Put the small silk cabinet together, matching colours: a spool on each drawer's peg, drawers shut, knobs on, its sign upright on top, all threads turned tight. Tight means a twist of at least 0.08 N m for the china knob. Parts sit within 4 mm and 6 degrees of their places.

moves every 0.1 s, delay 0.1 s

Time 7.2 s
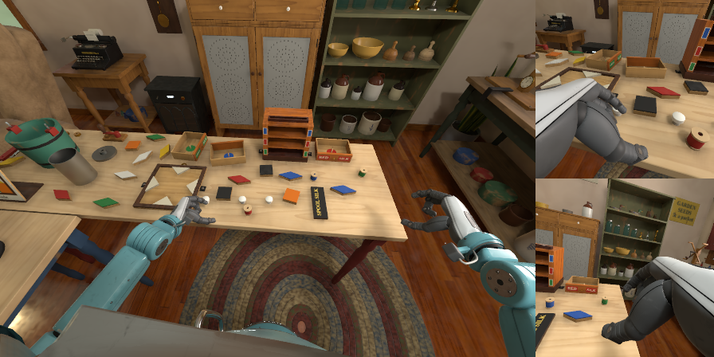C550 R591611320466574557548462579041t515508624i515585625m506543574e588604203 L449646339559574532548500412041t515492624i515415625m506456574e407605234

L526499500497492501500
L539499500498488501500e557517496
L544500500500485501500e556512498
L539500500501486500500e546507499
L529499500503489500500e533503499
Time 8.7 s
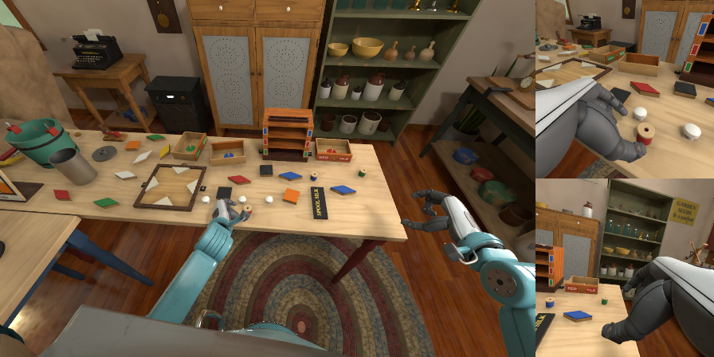C550 R591611320466574557548462579041t515508624i515585625m506543574e588604203 L476651343548574546569500427032t515487624i515422625m506456574e436613239

L510513508500500499500t500496500i500505500e497500517
L507511506t500496500i500505500e497500514
L506508505t500496500i500505500e498500511
L503504503t500496500i500505500
L501501501t500496500i500505500
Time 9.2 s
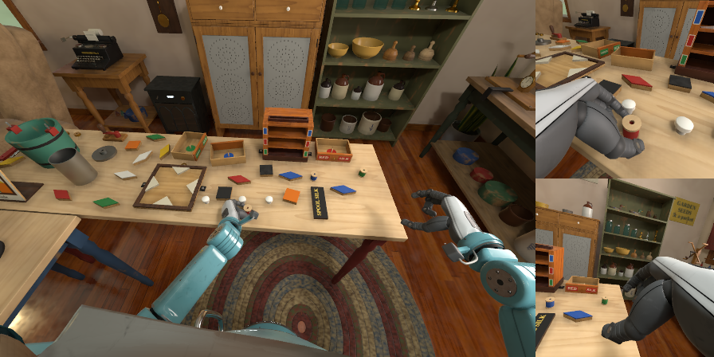C550 R591611320466574557548462579041t515508624i515585625m506543574e588604203 L480656346549574546569500427023t515481624i515429625m506456574e435613245

Lt500495500i500505500
Lt500495500i500505500
Lt500495500i500505500
Lt500495500i500505500
Lt500499500i500502500
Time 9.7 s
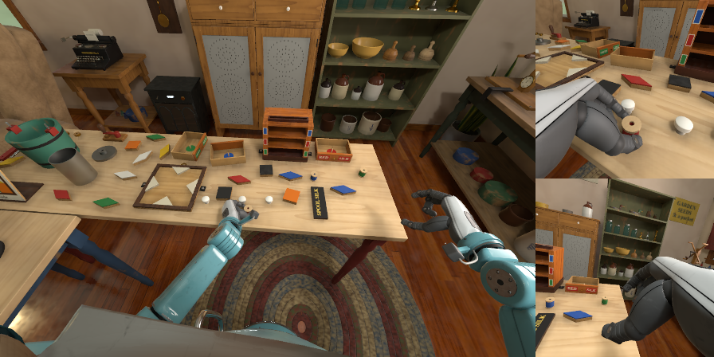C550 R591611320466574557548462579041t515508624i515585625m506543574e588604203 L480656346549574546569500427015t515476625i515435626m506456574e435613245

Lt500495499i500505499m500500499
Lt500491498i501509497m500500497
Lt500489497i501510496
Lm500500497
Lt501488497i502511497m500500497
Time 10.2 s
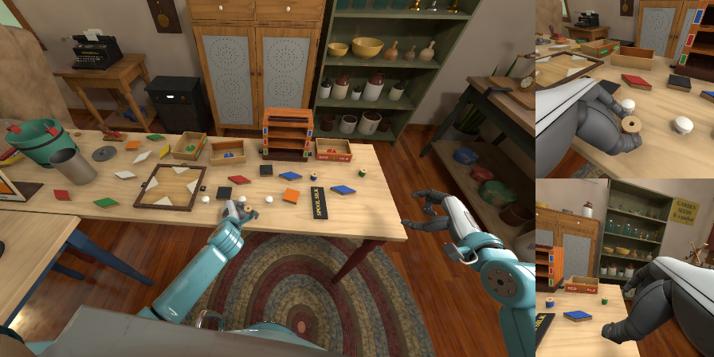C550 R591611320466574557548462579041t515508624i515585625m506543574e588604203 L480656346549574546569500427013t515475624i515437625m506456571e435613245

Lm500500497
Lm500500497
hold
L500498500m500500497
L500488501e490498506
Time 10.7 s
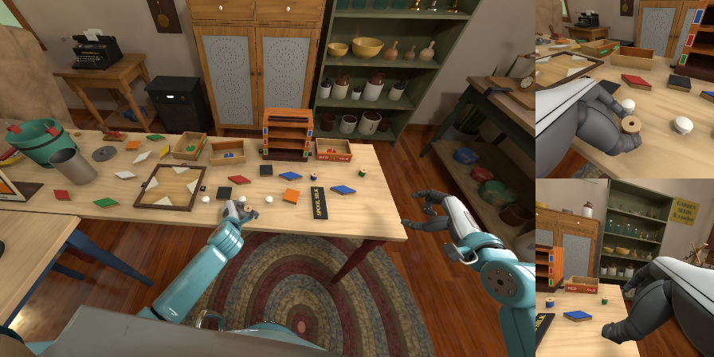C550 R591611320466574557548462579041t515508624i515585625m506543574e588604203 L480656346549574546569500427013t515474624i516437625m506456567e435613245

L500475501m500500497e479497513
L500463500e478496515
L500457499m500499498e486497511
L500462499e494498507
L500472500e498499506
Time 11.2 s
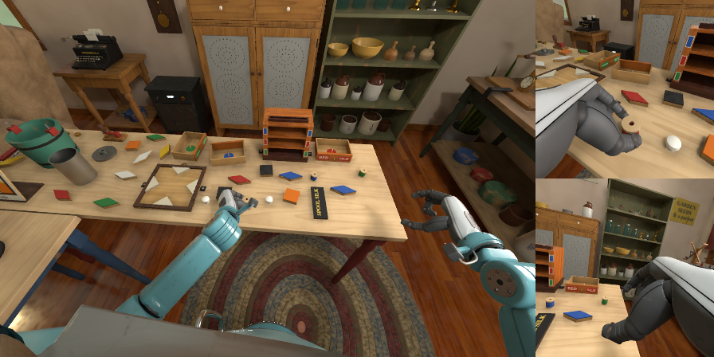C550 R591611320466574557548462579041t515508624i515585625m506543574e588604203 L480638346549574546569500427014t515474624i516437625m506455564e427611250

L500485501
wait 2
L500500500
B501500499
B506499492
B516498480
